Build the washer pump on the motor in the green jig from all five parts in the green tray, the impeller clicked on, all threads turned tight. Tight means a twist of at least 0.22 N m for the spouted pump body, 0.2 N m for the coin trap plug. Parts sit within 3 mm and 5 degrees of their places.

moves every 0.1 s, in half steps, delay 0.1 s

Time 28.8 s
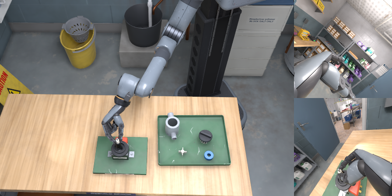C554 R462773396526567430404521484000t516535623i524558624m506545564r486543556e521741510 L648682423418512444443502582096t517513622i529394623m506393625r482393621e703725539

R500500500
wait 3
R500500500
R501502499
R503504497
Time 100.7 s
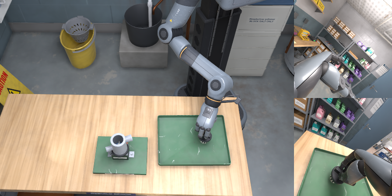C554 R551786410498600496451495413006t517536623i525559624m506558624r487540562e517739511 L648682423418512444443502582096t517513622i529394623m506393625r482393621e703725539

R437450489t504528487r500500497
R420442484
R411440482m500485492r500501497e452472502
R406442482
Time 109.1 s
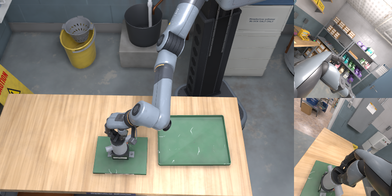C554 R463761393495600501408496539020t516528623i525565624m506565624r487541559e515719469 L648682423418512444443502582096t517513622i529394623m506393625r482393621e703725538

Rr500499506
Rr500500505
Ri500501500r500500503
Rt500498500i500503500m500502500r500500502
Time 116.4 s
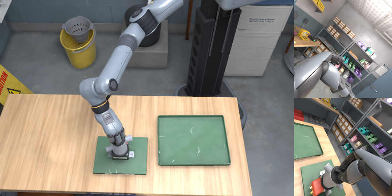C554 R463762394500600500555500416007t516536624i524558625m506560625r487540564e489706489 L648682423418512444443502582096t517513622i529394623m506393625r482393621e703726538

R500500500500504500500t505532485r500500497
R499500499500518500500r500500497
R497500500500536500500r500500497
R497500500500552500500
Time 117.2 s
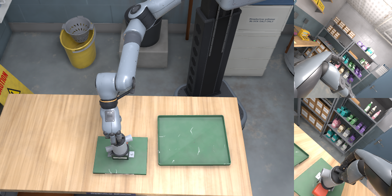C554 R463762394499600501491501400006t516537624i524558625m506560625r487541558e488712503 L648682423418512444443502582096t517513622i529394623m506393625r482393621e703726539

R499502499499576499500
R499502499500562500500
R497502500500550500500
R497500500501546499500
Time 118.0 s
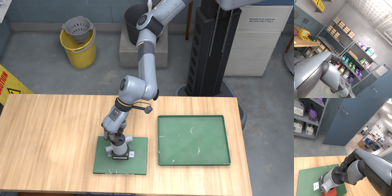C554 R463762393500600499421499438007t511536623i524555624m506563625r487542557e496721498 L648682423418512444443502582096t517513622i529394623m506393625r482393621e703726539

R497502503503542500500
R496502504503530500500
R496502504501520499500
R497500506501518499500
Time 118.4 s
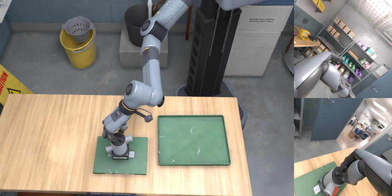C554 R463762392500600500410499457006t510536623i524553623m506564625r487542557e500723493 L648682423418512444443501582096t517513622i529394623m506393625r482393621e703726538

R499502504501518499500
R497502506501516499500
R497502506501516499500
R497502506501518499500
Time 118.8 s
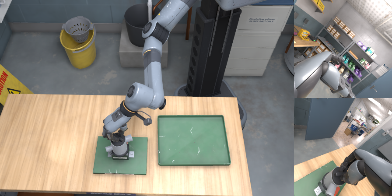C554 R463762392500600499406499467006t508536623i524551622m506565626r487542557e501723490 L648682423418512444443502582096t517513622i529394623m506393625r482393621e703726538

R499502504501518499500
R497502506501518499500
R500498503500496500500
hold
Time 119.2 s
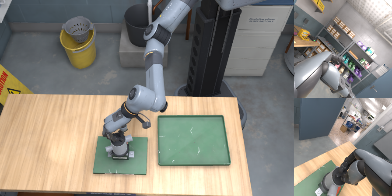C554 R463762392499600499404499471004t506536623i524549621m506565626r487542557e502723489 L648682423418512444443501582096t517513622i529394623m506393625r482393621e703726538

hold
R497500503
hold
Rt508521493i500496498m500487495
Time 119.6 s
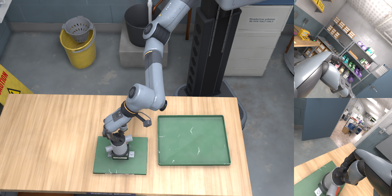C554 R463762392499600498405498470005t507536623i524549621m506565626r487542557e502723490 L648682423418512444443502582096t517513622i529394623m506393625r482393621e703726538

Rt501504499i500499499m500498499
Rt500499500i500501500m500501500
Rt501499500i500502500m500502500
Rt501499500i500502501m500502500
Rt501498500i500503501m500502500
Rt504492500i501511502m500506499r500499503
Rt507493500i501515502m500505498r500499505
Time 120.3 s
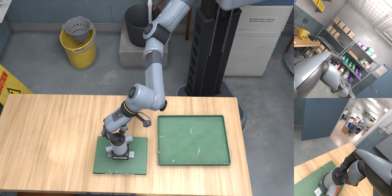C554 R463762392499600499404499471012t506532623i524552622m506569626r487542557e502723489 L648682423418512444443502582096t517513622i529394623m506393625r482393621e703726538

Rt508496500i501512502m500503498r500499505
Rm500498499r500499506
Rt504501500i500501501m500495500
Rm500494500r500500503
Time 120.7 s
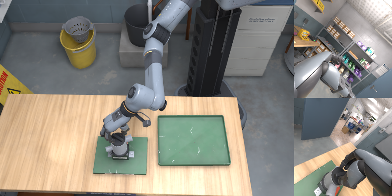C554 R463762392499600499404499471026t515526623i525566624m506571624r487540564e502723490 L648682423418512444443502582096t517513622i529394623m506393625r482393621e703726538

Ri500501500m500501500
Rt502510498i500497499m500497499r500500499
Rt503518496i499493498m500494498r500500497
Rt503520495i499492498m500492497
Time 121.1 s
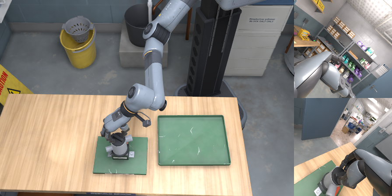C554 R463762392499600499405499470022t515528623i525564624m506569624r487540565e502723490 L648682423418512444443502582096t517513622i529394623m506393625r482393621e703726538

Rt503517495m500492497r500500497
R499490499t503514496r500500497
R497476500t503509498i500501501m500493498
R500450503t503503499i500503501m500495499r500500497
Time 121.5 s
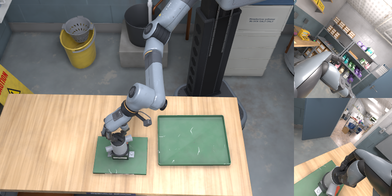C554 R464760392499600499405499470010t515536621i525558622m506567624r487540561e502723490 L648682423418512444443502582096t517513622i529394623m506393625r482393621e703726538

R505428510t501499501m500498500
R511420518t500494502i500505501m500504501r500500499
R514422523t500486502i501512501m500510501r500500504
R512434522t500479501i502517501m500514501r500499506
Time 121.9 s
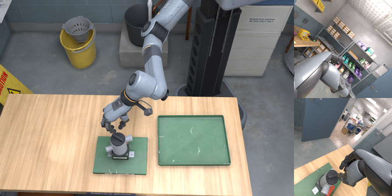C554 R465743395499600498404499470018t517532623i525565624m506568624r487540560e500721490 L648682423418512444443502582096t517513622i529394623m506393625r482393621e703726538

R511448518t500481501i501515501m500512501r500500506e488490505
R509464511r500500504
R506476508
R502488504
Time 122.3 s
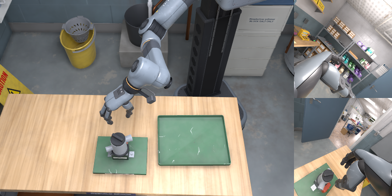C554 R467735398499600499404499470049t517514624i527580625m506580625r487540566e498720491 L648682423418512444443502582096t517513622i529394623m506393625r482393621e703726538

R501496501
hold
R500500500
hold
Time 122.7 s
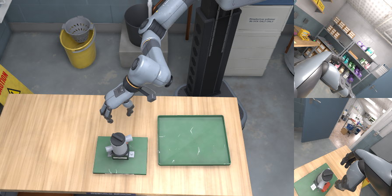C554 R467734399499600499404499471051t517513624i527580625m506580625r487540567e498719491 L648682423418512444443502582096t517513622i529394623m506393625r482393621e703726538

hold
hold
hold
hold
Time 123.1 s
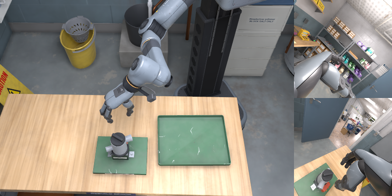C554 R467734399499600499404499471051t517513624i527580625m506580625r487540567e498719491 L648682423418512444443502582096t517513622i529394623m506393625r482393621e703726538

done
